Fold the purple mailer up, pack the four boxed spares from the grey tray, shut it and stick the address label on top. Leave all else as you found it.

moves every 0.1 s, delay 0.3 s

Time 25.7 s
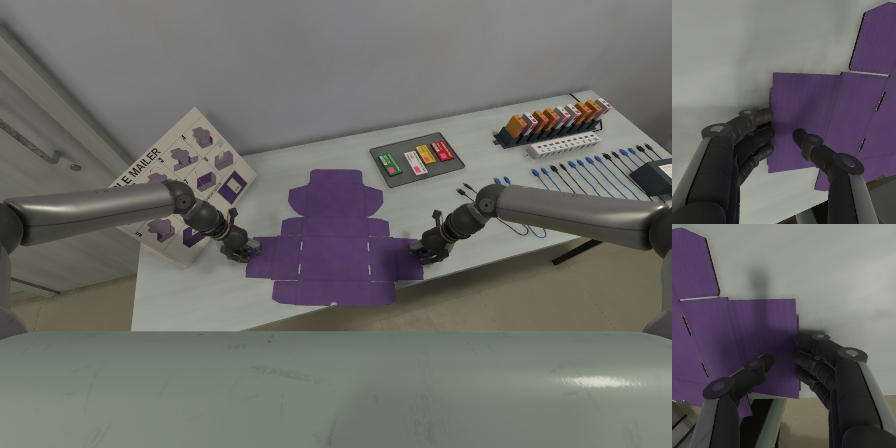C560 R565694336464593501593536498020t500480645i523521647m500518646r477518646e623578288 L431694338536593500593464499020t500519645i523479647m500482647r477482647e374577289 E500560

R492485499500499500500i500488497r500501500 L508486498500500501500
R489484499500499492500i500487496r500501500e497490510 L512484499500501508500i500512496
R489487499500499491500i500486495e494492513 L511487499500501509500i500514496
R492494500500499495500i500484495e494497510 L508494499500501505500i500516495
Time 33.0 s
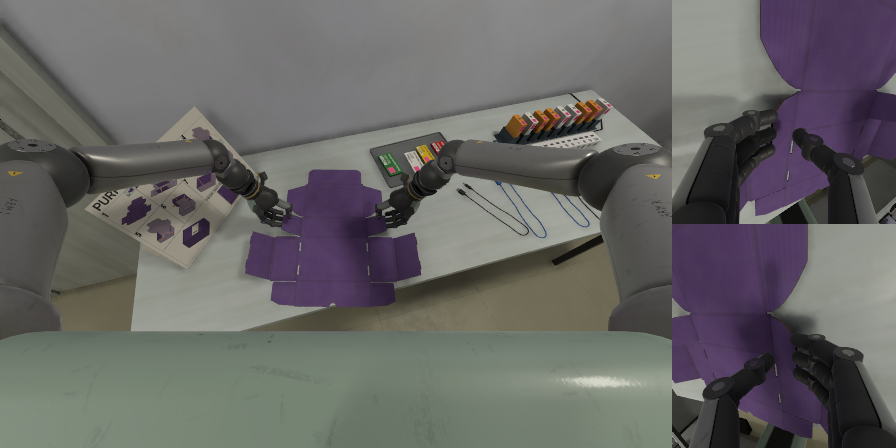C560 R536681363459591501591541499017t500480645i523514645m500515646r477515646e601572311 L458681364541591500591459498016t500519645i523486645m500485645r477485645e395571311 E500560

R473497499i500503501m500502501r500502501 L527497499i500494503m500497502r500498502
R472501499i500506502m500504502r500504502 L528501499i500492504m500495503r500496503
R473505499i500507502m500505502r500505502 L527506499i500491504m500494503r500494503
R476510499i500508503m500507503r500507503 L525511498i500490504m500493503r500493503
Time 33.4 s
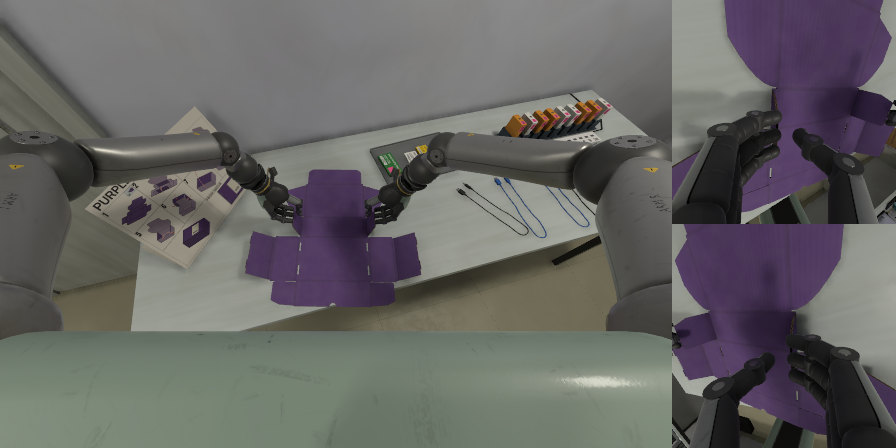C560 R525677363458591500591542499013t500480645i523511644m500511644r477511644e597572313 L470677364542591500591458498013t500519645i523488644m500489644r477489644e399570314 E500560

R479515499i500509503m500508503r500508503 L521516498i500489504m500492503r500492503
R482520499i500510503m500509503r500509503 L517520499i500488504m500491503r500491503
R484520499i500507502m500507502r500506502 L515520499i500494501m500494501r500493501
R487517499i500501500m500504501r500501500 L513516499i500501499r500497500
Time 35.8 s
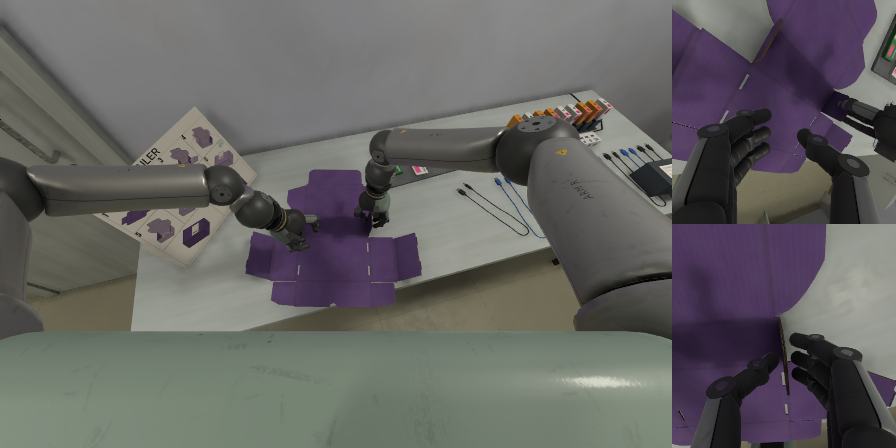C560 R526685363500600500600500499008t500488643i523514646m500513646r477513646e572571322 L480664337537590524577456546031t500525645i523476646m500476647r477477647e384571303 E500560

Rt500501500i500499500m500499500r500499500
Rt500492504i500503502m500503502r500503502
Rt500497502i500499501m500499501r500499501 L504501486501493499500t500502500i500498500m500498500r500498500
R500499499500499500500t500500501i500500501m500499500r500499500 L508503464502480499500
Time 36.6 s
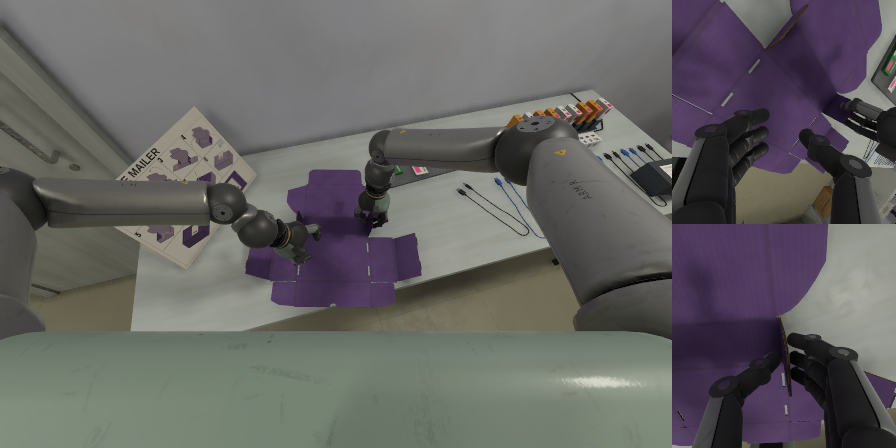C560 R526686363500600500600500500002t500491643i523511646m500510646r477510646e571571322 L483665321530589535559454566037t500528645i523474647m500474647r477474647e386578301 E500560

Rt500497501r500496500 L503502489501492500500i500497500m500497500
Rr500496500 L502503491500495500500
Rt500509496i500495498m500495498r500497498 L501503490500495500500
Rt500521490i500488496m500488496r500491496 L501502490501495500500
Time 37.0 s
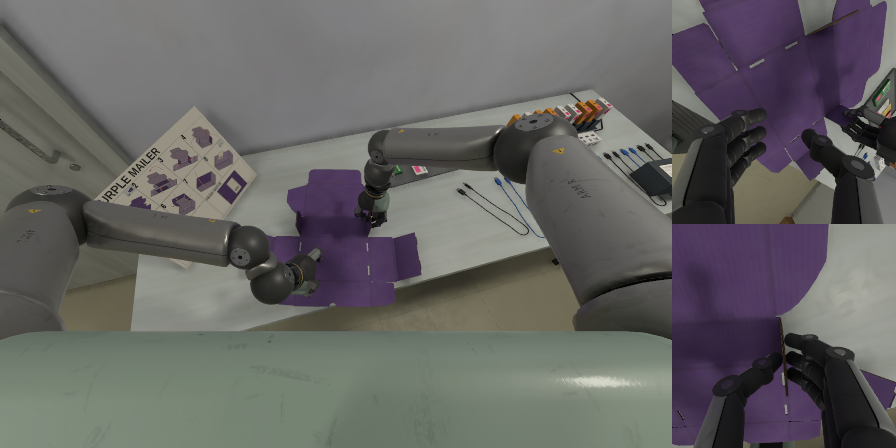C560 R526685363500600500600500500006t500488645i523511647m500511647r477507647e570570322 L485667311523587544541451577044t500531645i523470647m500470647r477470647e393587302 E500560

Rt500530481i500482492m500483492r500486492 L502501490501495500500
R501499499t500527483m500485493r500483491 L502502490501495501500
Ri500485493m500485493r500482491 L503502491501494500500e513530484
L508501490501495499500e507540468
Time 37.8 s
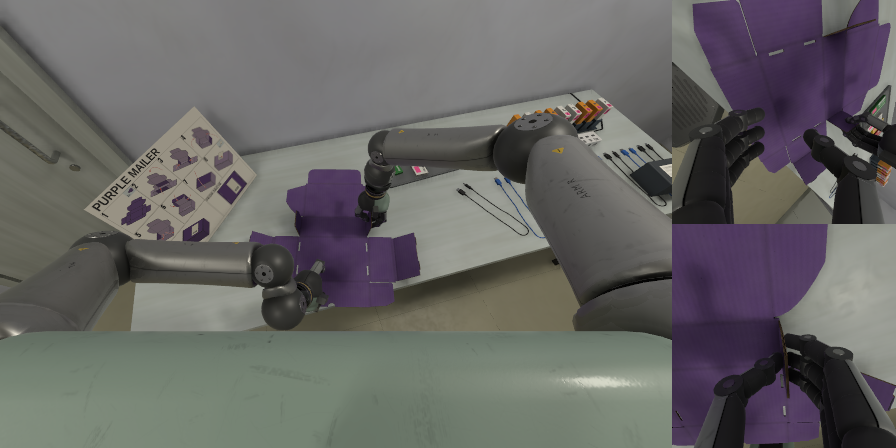C560 R526686363500600500600500500000t500493643i523507645m500507645r477506646e570570322 L487668304518586548529449581045t500532645i523470647m500470647r477470647e401611287 E500560

R499494500500500498500 L493531481504480500500t500502500i500498500m500498500r500498500e510496517
R498490500500500496500 L494531487503484500500e515494526
R496483500500500494500 L496530494502491500500e520490530
R495478499500500493500 L498527497501496499500e525487535
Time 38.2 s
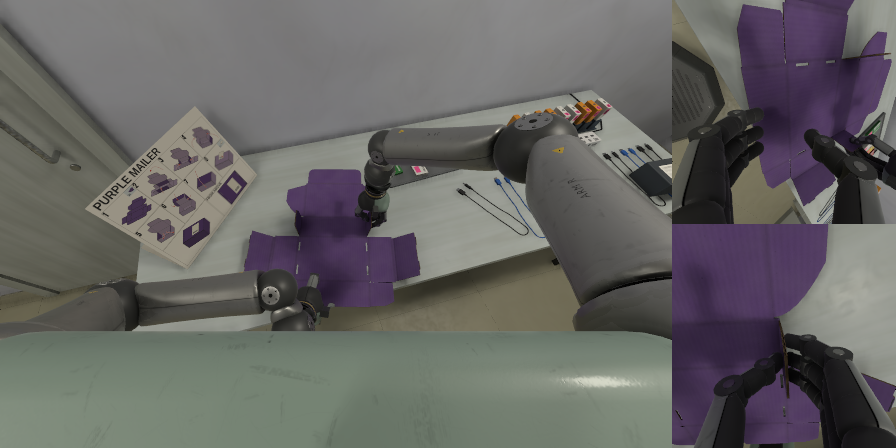C560 R526685363501600500600499500000t500493643i523508645m500507645r477506646e570570323 L484679298505584553508446584047t500533645i523468647m500468647r477469647e403617279 E500560

R494477498500500492500 L498516500e518489524
R493477499500500492500 Le506496508
R493481499500500493500
R494485499500500494500
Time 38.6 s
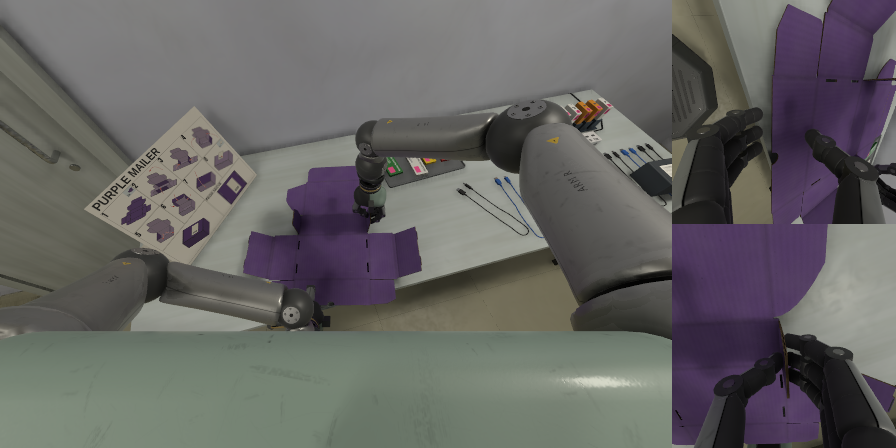C560 R523675363513599500599487500000t500493643i523508645m500507645r477506646e564565324 L482690296501583556500444583049t500534645i523467647m500467647r477468647e412613291 E500560

R497492498
hold
hold
Rt500525485i500484492
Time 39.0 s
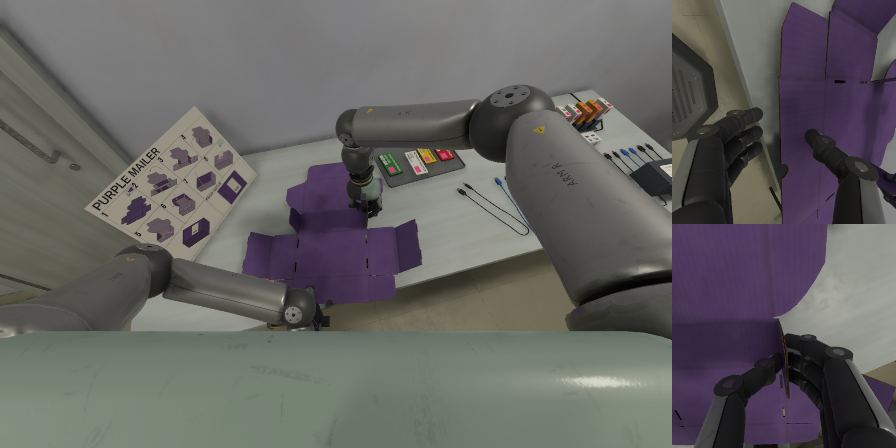C560 R522670363519598500598481500000t500493643i523508645m500507645r477506646e558562325 L482690296501583555500445583049t500534645i523467647m500467647r477468647e412613291 E500560

hold
L500500502
L501503509
L501503514
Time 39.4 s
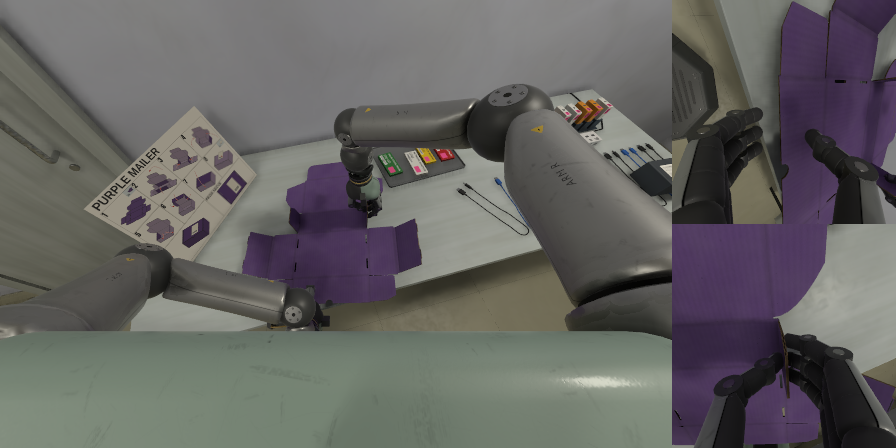C560 R522670363519598500598481500000t500493643i523508645m500507645r477506646e557562325 L482690296501584555500445584049t500534645i523467647m500467647r477468647e412613291 E500560

L501501515
R501500499 L500500513
R502502499500500501500 L500499509
R504508498500500503500 L500499505
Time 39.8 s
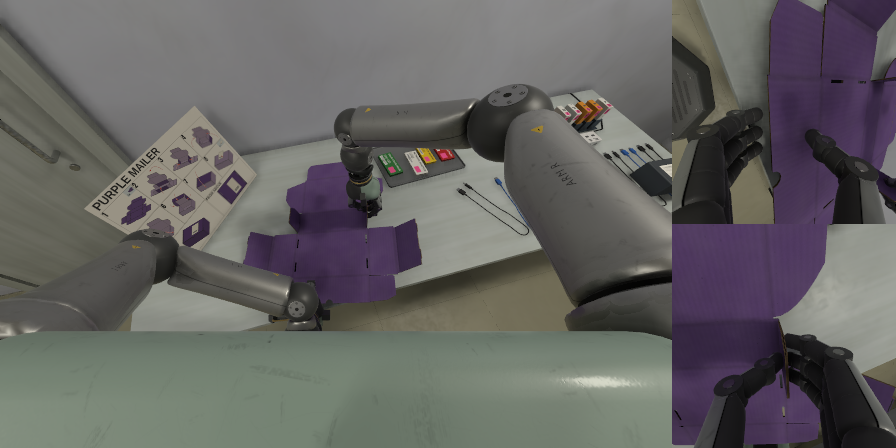C560 R522670363519598500598481500000t500493643i523508645m500507645r477506646e557562325 L482691302501583555501445583049t500534645i523467647m500467647r477467647e416608298 E500560

R506516498501500506500
R508523498501500509500
R510527498500500511500m500484492
R508524499500500510500t500514493i500491496m500491496r500491496 L501499499
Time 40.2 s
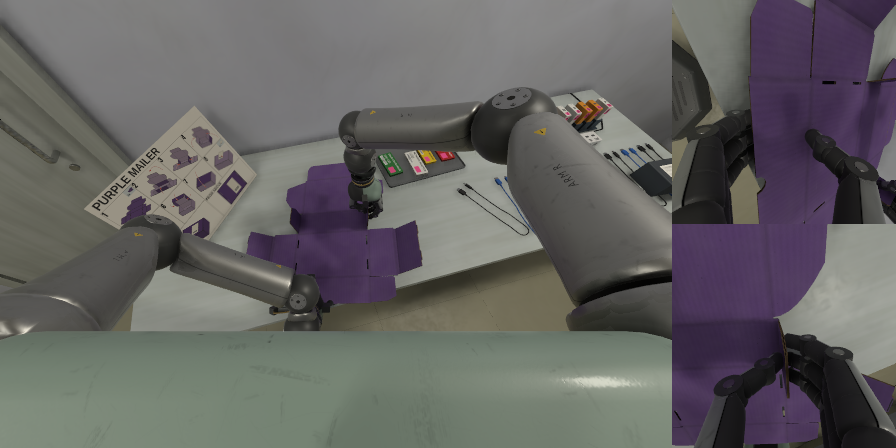C560 R523675363515599500599485500000t500493643i523508645m500507645r477506645e562564325 L482691304501583555500445583049t500534645i523467647m500467647r477467647e417605302 E500560

R505515499500500506500t500501500i500499500m500499500r500499500
R501505499t500499500i500501500m500501500r500501500
R499500499501500501500
Rt500500499i500501499m500501499r500501499
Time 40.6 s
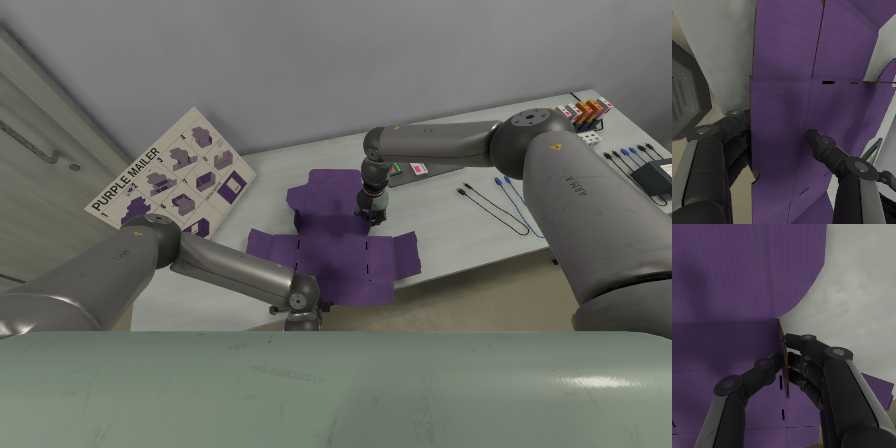C560 R526685363502600499600498500000t500492644i523508646m500507645r477507646e569570322 L482691304501584555501445584049t500534645i523467647m500467647r477467647e416605302 E500560

Rt500500499
Rt500498500i500502500m500503500r500503500
Rt500498500i500502500
Rt500498500m500502500r500502500
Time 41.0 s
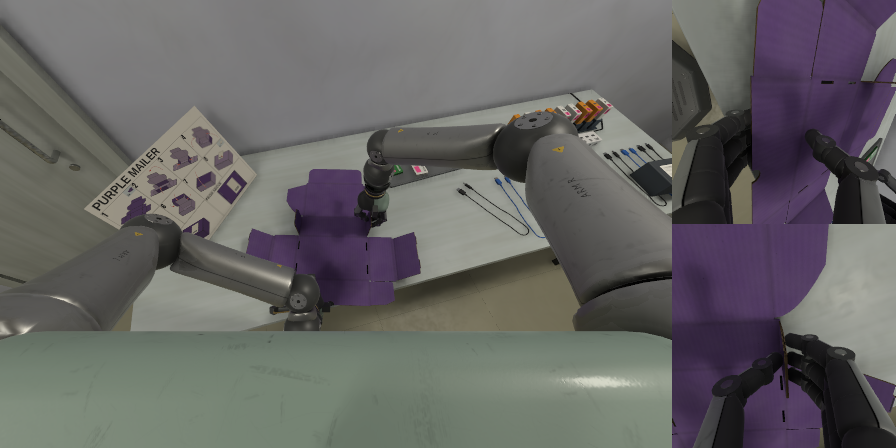C560 R526685363501600500600499500002t500490643i523510646m500509645r477508645e570570322 L482691304501584555501445584049t500534645i523467647m500467647r477467647e417605302 E500560

Rt500498500m500501500r500503500
R501496499t500495501i500504501m500503501r500505501
R501490499t500495501i500504501m500504501r500505501
R498479497500500501500t500495501i500504501m500505501r500504501
R493465494500500503500t500495500i500504500m500504500r500504500
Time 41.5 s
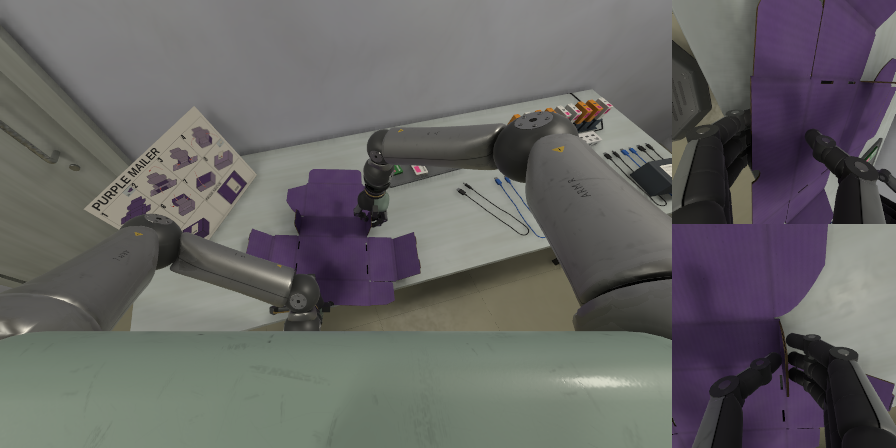C560 R526685363501600500600499500006t500488644i523512646m500512645r477512646e571570322 L482691304501584555501445584049t500534645i523467647m500467647r477467647e417605302 E500560

R483464487500500508500t500496500i500503500m500503500
R469477476499500514500r500502500
R459492469499500518500
R456501468500500519500
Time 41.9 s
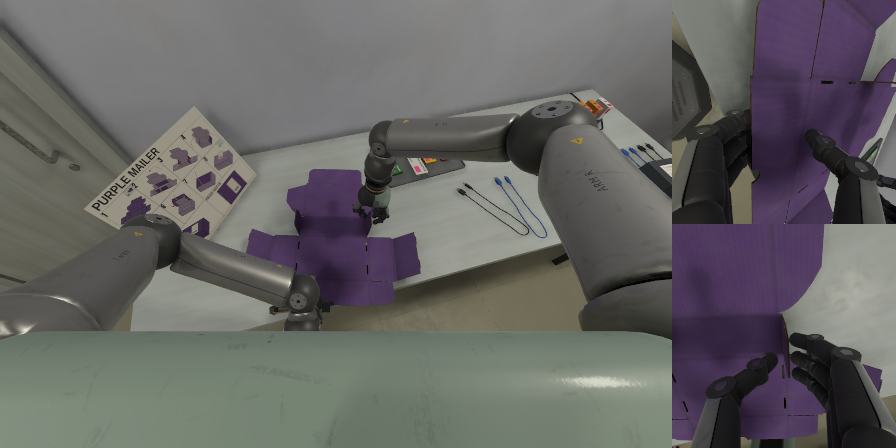C560 R522672361495600501600505500017t500482644i523517646m500517646r477517646e578563322 L482691304501584555501445584049t500534645i523467647m500467647r477467647e417605301 E500560

R462512473500500516500
R475530483500500510500
R486544492500500505500
R492549496
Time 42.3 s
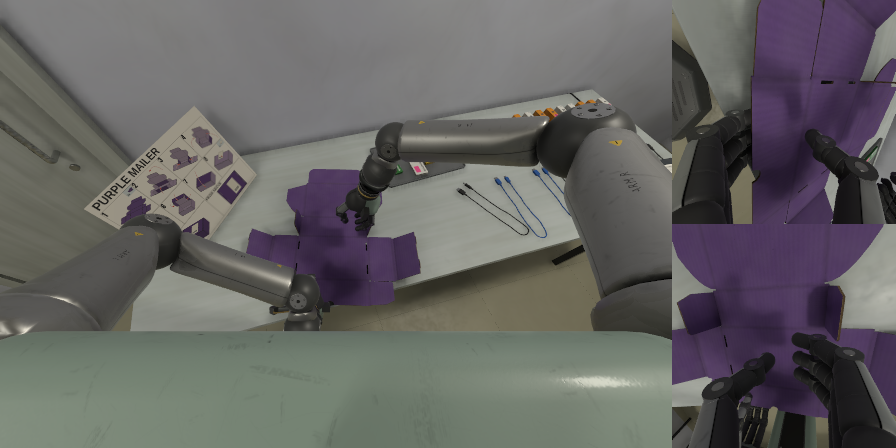C560 R504672348470595500595530500020t500480644i523518646m500518646r477518646e585569319 L482691305501583555501445583049t500534645i523467647m500467647r477467647e417605302 E500560

R496540498
R499526498
R500512499
R500507499
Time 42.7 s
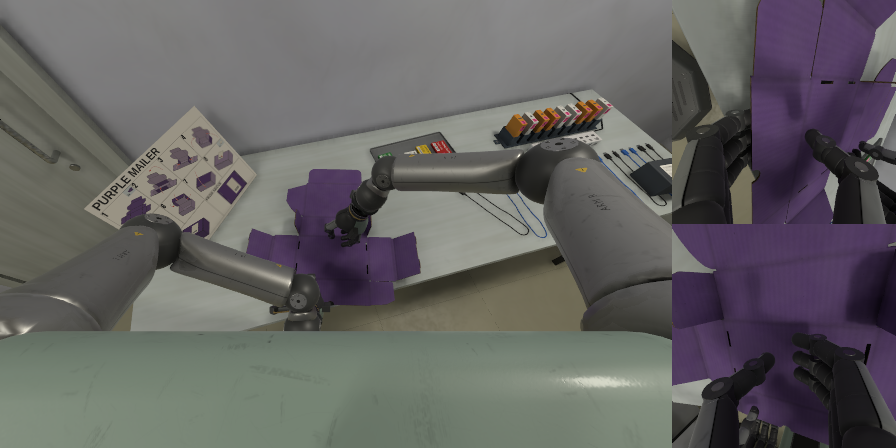C560 R500689346466594500594534500020t500480644i523518646m500518646r477518646e579581317 L482691304501584555501445584049t500534645i523467647m500467647r477467647e417605302 E500560

R500507498t500500501r500503502
Rm500503502r500504502 Lr500500499
Rr500505502
Ri500503502m500505503r500507503 Lr500501499
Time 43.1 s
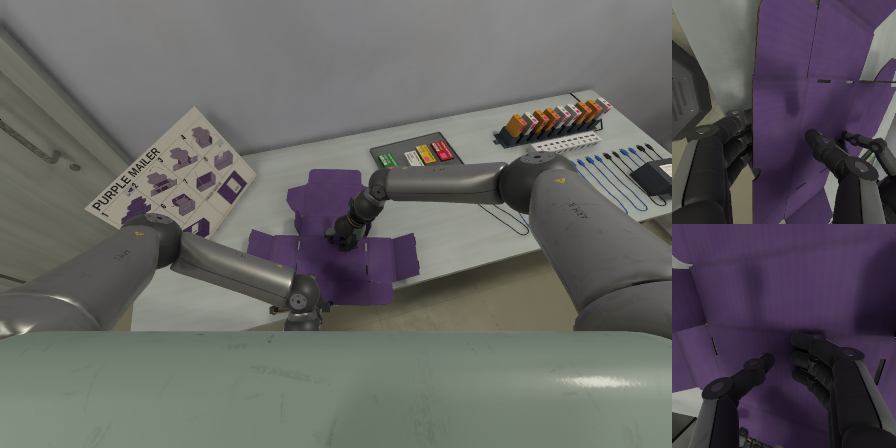C560 R500694347466594500594534500018t500480644i523516646m500516645r477515645e577583317 L482691305501583555501445583050t500534645i523467647m500467647r477467647e417605303 E500560

hold
Ri500504502m500506503r500508504 L500498500i500502500m500502500r500502500
Ri500504502m500506503r500509504 L500496501r500503500
Ri500504502m500506503 L500491502t500497499r500501500
Ri500504502m500507503r500510504 L501485504t500493498i500503499m500503499r500503499
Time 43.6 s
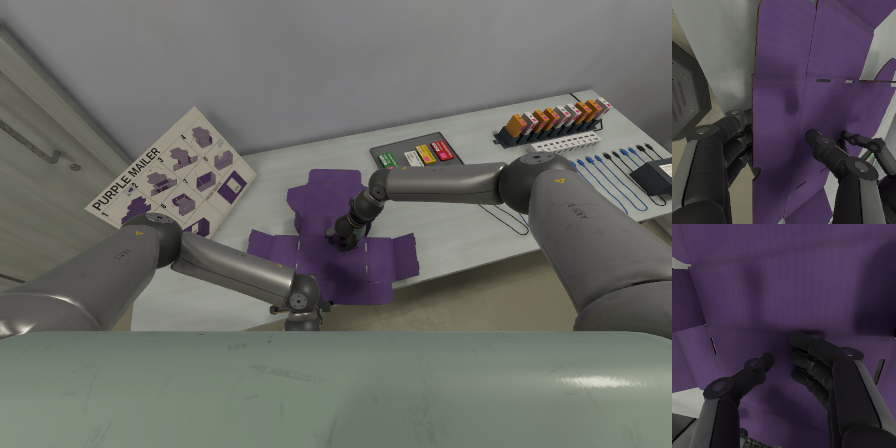C560 R500694347466594500594534500018t500480645i523516646m500516646r477515645e578583317 L482691305501583555501445583050t500534645i523467647m500466647r477466646e417605303 E500560

Ri500504502 L500481507t500489497i500506499m500506499r500505499e477515472
Ri500504502m500507503r500511504 L500478511500500500500t500484496i500509498m500510498r500509499e475515470
L500480516t500486496i500510498r500509498e481509475
Ri500504501m500507503r500512504 L500482521t500488496i500509498m500510498r500509498e486505483
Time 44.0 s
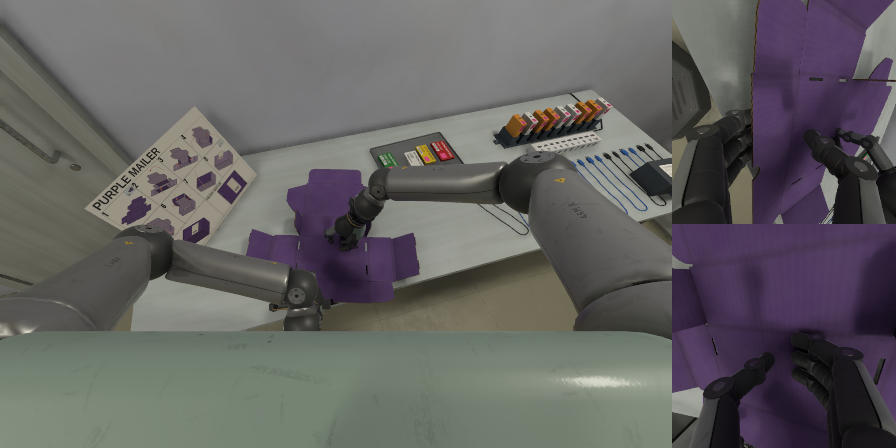C560 R500694347466594500594534500018t500480645i523517647m500516646r477515646e578583317 L482685307501584555501445584042t500527643i523468647m500468647r477467646e410610295 E500560

L500485525t500509504i500502501m500503501r500503501e491500494
Rm500508503r500512504 L501489528t500512504i500501501r500502501e497493506
Rr500513504 L501495529t500511504i500501501m500502501r500503501e501484519
Rm500508502 L501501527i500503500e503476530
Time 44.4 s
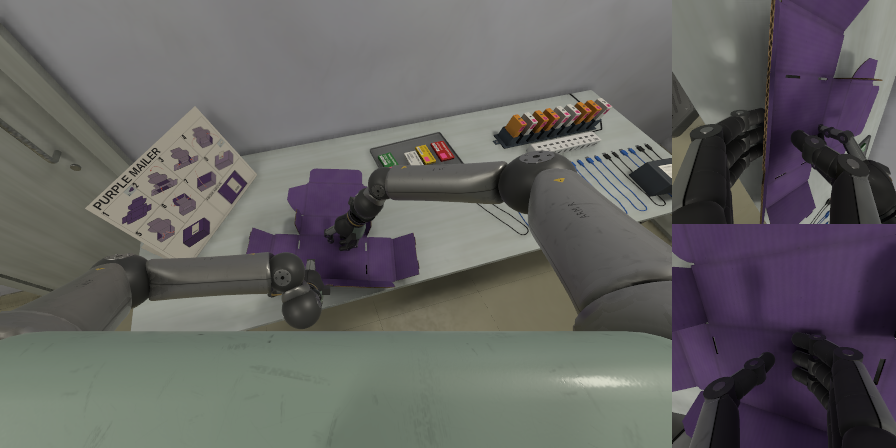C560 R500694348466594500594534500019t500480645i523518647m500517647r477516646e578583318 L482678315501584555501445584027t500517641i523473646m500473646r477472646e404613287 E500560

Rr500513503 L501504526i500504500m500505499r500506500e504472531
Ri500503501 L501507522m500505499r500507500e504474527
L500508518i500501500m500506499r500508499e504479521
Ri500502501 L500508513r500509498e504485515
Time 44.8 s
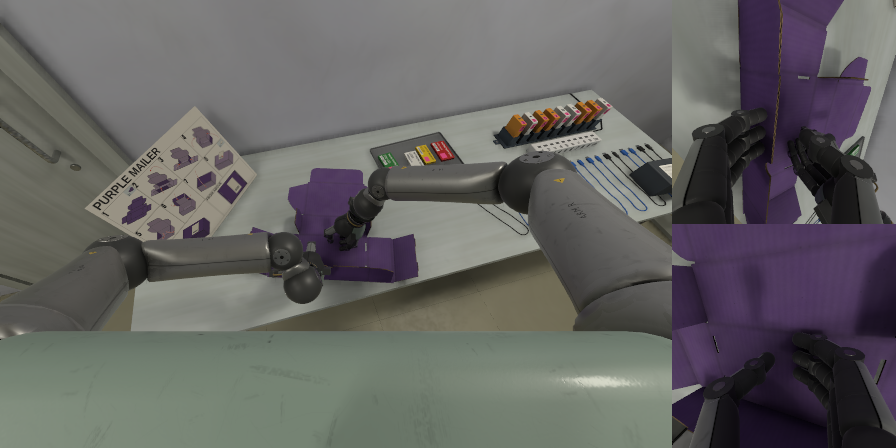C560 R499694347466594501594534500020t500480645i523519647m500518647r477517647e578583317 L483679327501584555501445584038t500527645i523474647m500472647r477470647e404605296 E500560

L499506509i500499500m500500499r500509498e503490509
Rr500513503 L499503505m500498500e502494505
L500500502498499500500r500508499
L500497499492499500500
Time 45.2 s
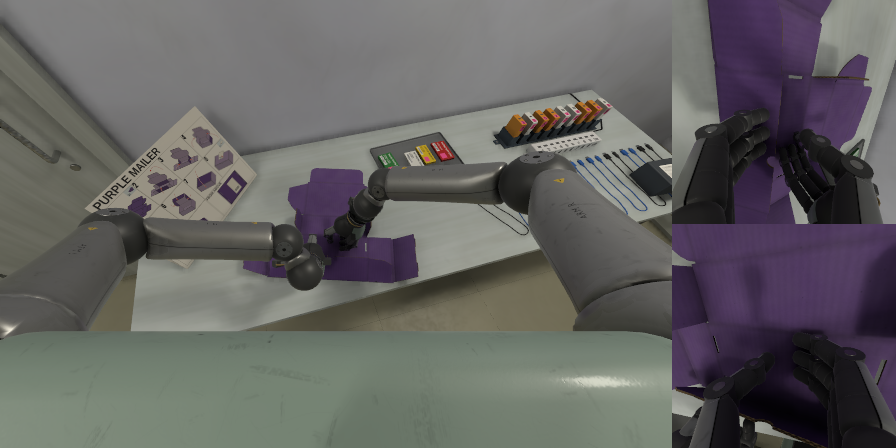C560 R499694348466594501594534500020t500480645i523519647m500518647r477517647e578583317 L483681332501584554502446584034t500527645i523474647m500476646r477472647e405599302 E500560

Ri500501501 L500496494486499501500
L500495489483499501500e515507501
L500496486482499501500t500499500i500501500m500501500r500501500e514492514
Rr500513503 L500498485481499501500r500498501e511485518
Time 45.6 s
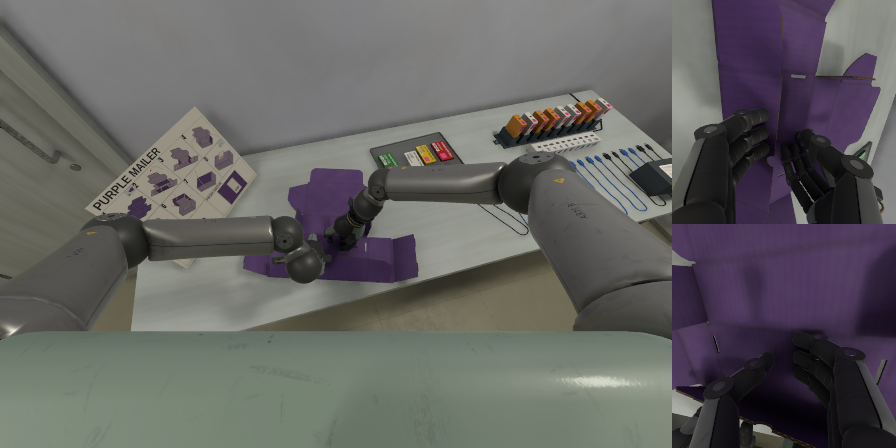C560 R499694347466594501594534500020t500480645i523519647m500518647r477517647e578583317 L483680329501591541501459591036t500527645i523474647m500474647r477478646e407604299 E500560

Ri500501501r500513503 L500502483480499501500t500497500i500504500m500503500r500499501e509482519
Rr500514503 L499509481478500501500t500498500i500502500m500501500e508482518
Rr500514503 L499512481481500500500t500495499i500503499m500502499r500503499e507486513
Rr500514503 L500511485t500495499m500502499e505492508
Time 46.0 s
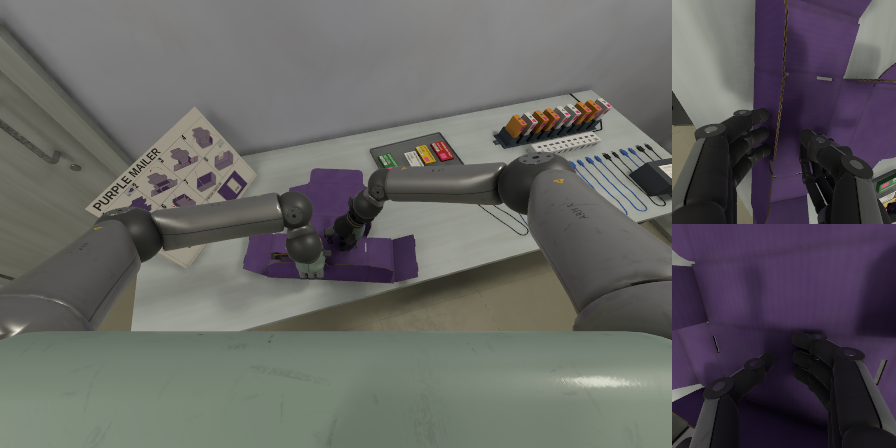C560 R499694347466594501594534500020t500480645i523518647m500518647r477517647e577583317 L483680322501599514501486599033t500526645i523476647m500476647r477477647e411599305 E500560

L500507491497500500500t500493498i500504499m500504499r500505499e503497503
Rm500507502 L499503495t500494498r500505499e502499501
Lt500494499i500504500m500504500r500505500
Lt500495499i500504500m500504500r500505500
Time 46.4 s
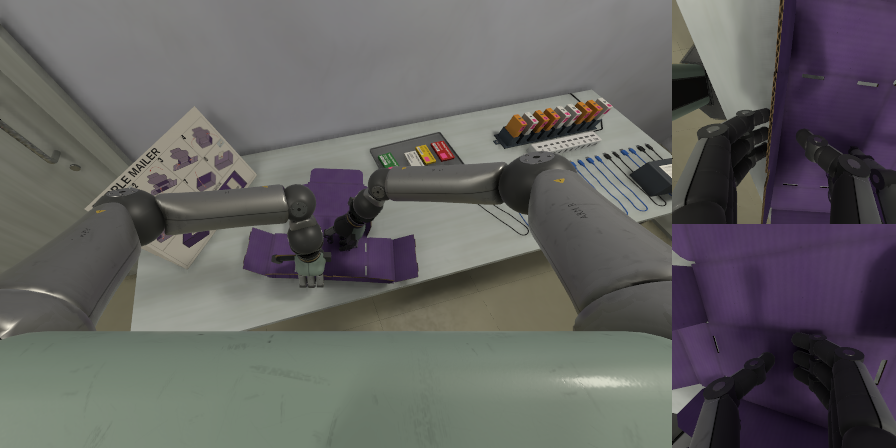C560 R499694347466594501594534500020t500480645i523518647m500518647r477518647e578583317 L483684317500600501501499600026t500522644i523478646m500478646r477479646e412595308 E500560

Lt500495499i500504499m500504500r500505499
Lt500494498i500505499m500505499r500507498
Lt500494498i500505499m500505499r500507498
Lt500494498i500504499m500504499r500507498
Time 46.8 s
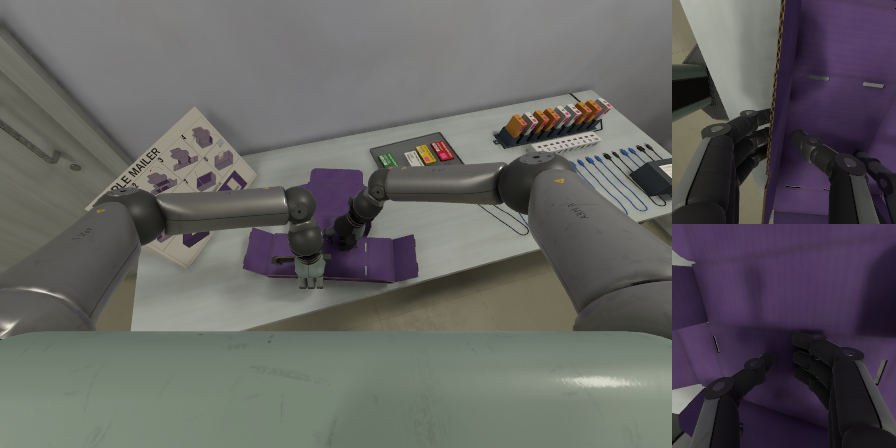C560 R499694347466594501594534500020t500480645i523518647m500518647r477518647e578583317 L483684316500600501501499600015t500515642i523483645m500483646r477483646e412595308 E500560

Lt500494498i500504499m500504499r500506498
Lt500494499i500504500m500504500r500506499
Rr500514503 Lt500495499i500504500m500504500r500506499
Lt500495498i500504499m500504499r500507498
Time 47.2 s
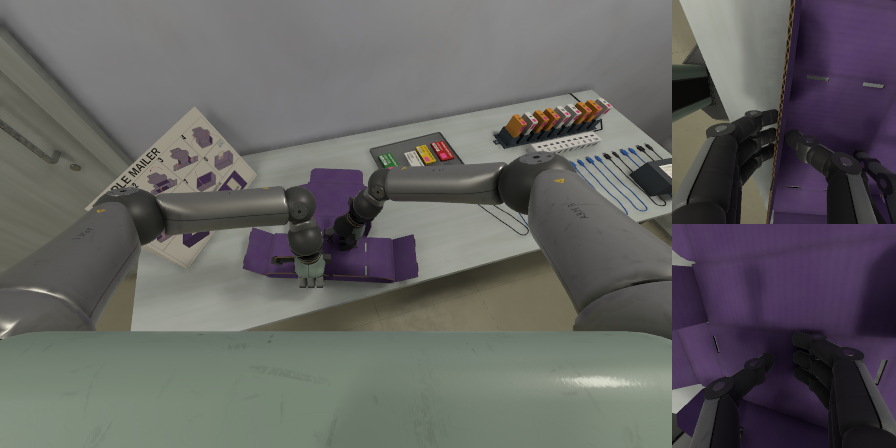C560 R499694347466594501594534500020t500480645i523518647m500518647r477518647e578583317 L483684316500600501501499600004t500509640i523488644m500488644r477488645e412595308 E500560

Lt500494498i500505499m500505499r500508498
Lt500493497m500506498r500509497
Rr500515503 Lt500492497i500505499
Lt500491496i500505498m500506498r500510497
Ri500501500 Lt500490496i500506498
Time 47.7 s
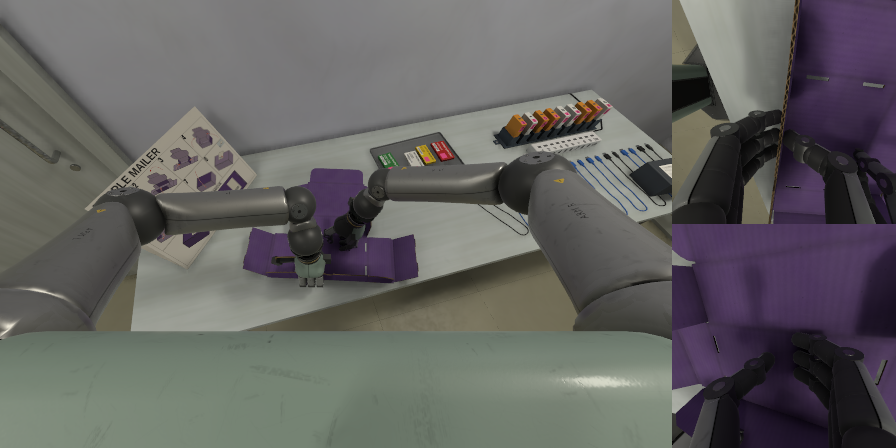C560 R499694347466594501594534500020t500480645i523518646m500518646r477518646e578583317 L483684316500600501502499600000t500506641i523491645m500490645r477490646e413595309 E500560

Lt500489495m500507498r500511497
Lt500488494i500507497m500508497r500512495
L500501500t500487493i500508497m500509497r500513495
L500504500t500486493e502498502
R503496496 L500506500t500485492m500509496r500514494e503496504
R506474496 L500507499e503496504
R508453498500501500500m500501501 L500508499500499501500t500485492i500509497m500510496r500515494e503498502
R510446496499503500500m500496499r500493499 Lt500484492i500510496m500511496
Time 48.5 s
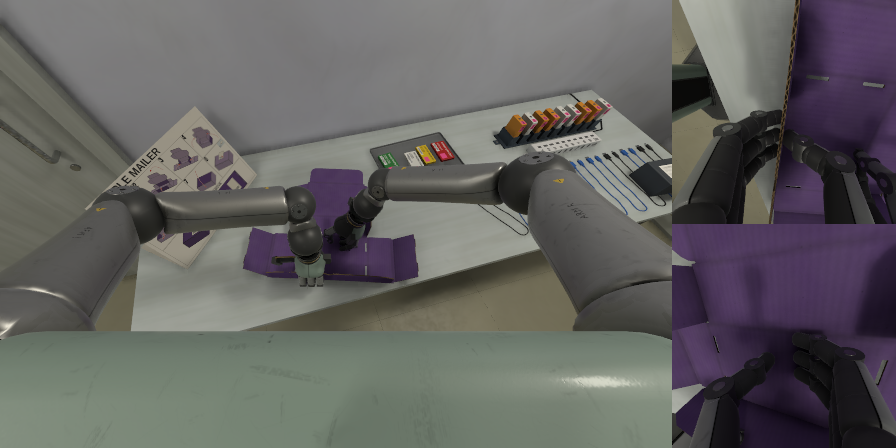C560 R500693347466594500594534500023t500480645i523518647m500521648r477523648e578583317 L483685317501600501502499600000t500506641i523492645m500491645r477490646e413593310 E500560

R515452487498511498500t500497500i500502500m500497498r500490498
R523469473495525495500r500490497 Lt500483491i500511496
R529485462493536494500t500497500i500503500m500501499r500496498
R532495456493541493500t500496500i500503500m500503500r500500499 Lt500482490i500512495m500513495r500516493
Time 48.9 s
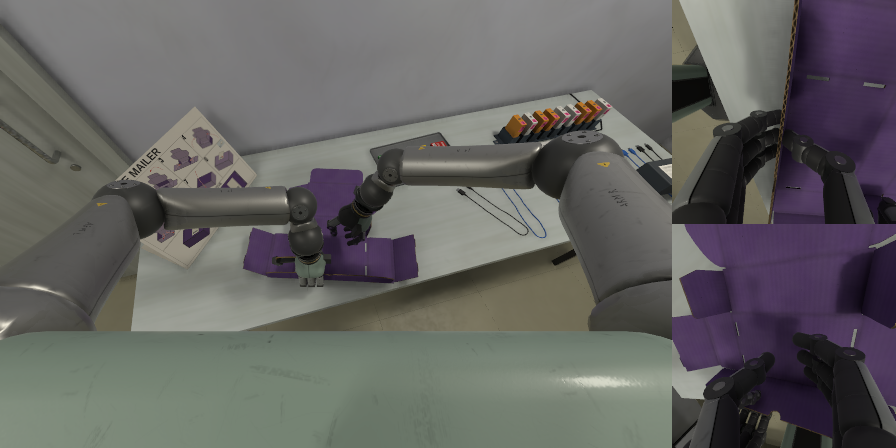C560 R506671342468595503594532487024t500479645i523519647m500521647r477524648e589572317 L483685317500600500501500600000t500505640i523492645m500491645r477490646e413592310 E500560

R533500454492543492500t500498500m500502500e518505489
R532501455492543492500t500495500i500504500m500504500r500504500e511505492 Lt500481489r500517493
R531501456492543492500t500498500i500502500m500502500r500502500e509506493 Lt500480488i500513494m500514494
R532502456492544492500t500495500i500505500m500504500r500505500e506504495
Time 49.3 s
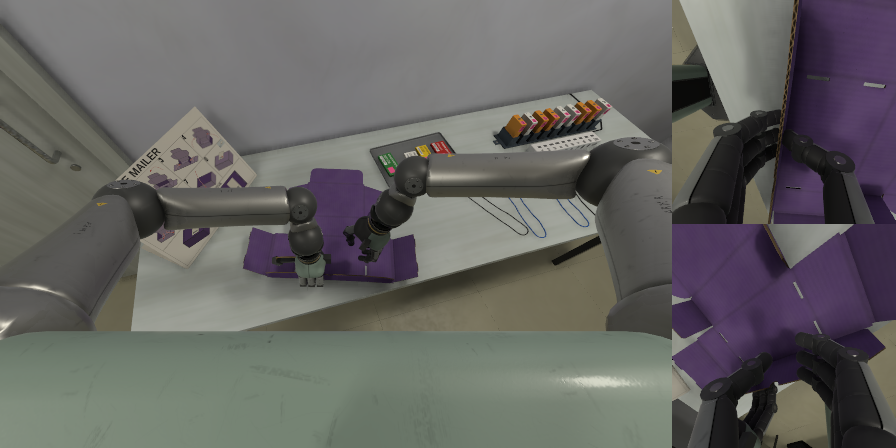C560 R520669324482598507570518431029t500476645i523522647m500523647r477523647e600572312 L482685317500600500501500600000t500505640i523492645m500491645r477490646e413592311 E500560

R531508459492542492500t500498500i500502500m500501500r500501500e503503497
R526517469494535493500t500495500i500505500m500504500r500504500e501507497
R519520479495525495500i500504500m500504500r500504500e501512494
R509511491497512497500
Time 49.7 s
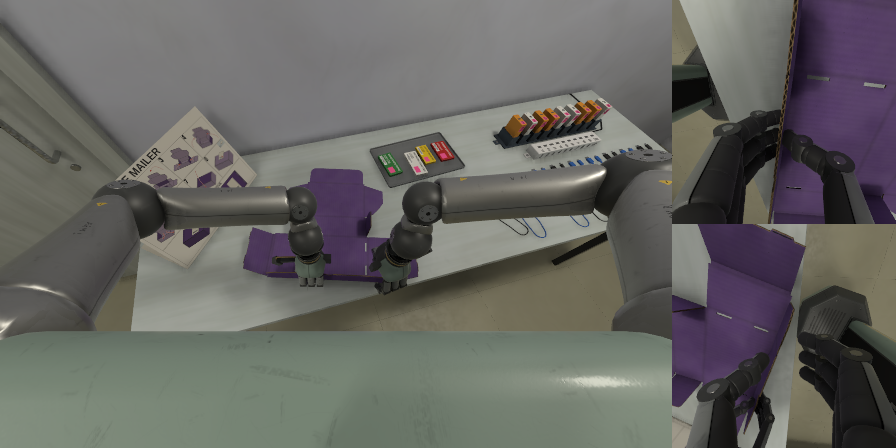C560 R534672305497600503516503401036t500472645i523526647m500526647r477526647e604574309 L483685317500600500501500600000t500505640i523492645m500491645r477490646e413592311 E500560

R502503498
R499500500500500500500
hold
hold
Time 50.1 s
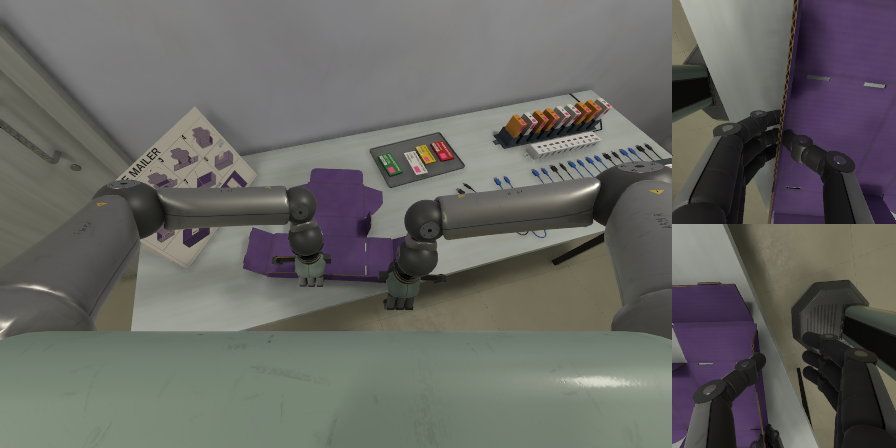C560 R537676302501600500499500400043t500469645i523530647m500530647r477530647e604578307 L483685317500600500501500600000t500505640i523492645m500491645r477490646e413592311 E500560

hold
hold
R499500500
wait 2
R500500500
hold
R500501500
R497507500500501500500
R494515500500503500500
